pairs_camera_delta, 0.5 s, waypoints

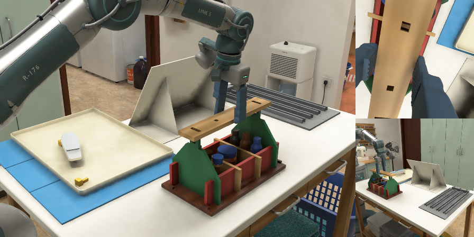R 120 -20 1137, -8 88 48, -70 -39 60, 55. Base. Camera 1513, -1 -91 -41

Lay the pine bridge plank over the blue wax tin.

position x=-3 y=+5 z=-1 rotation rx=+0.0 ry=+0.0 rz=+0.1 grip=-10
